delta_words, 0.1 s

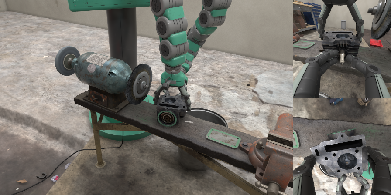R 102 548 824, 2 100 -1, -91 2 40, 121, tips 0 -71 146, 12 66 147, -12 69 147. L 118 572 915, -26 26 -93, -96 6 28, 21, tips 0 20 145, 12 -18 147, -12 -19 147. Camera 1059, 0 53 85, 100 0 0

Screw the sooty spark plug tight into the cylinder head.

R left 1 up 2 tipaway 0 close 15t500527505i500477503m500477504 L right 2 near 1 tipaway 8 ccw 8 tipleft 29 open 1t500500500i500500500m500500500
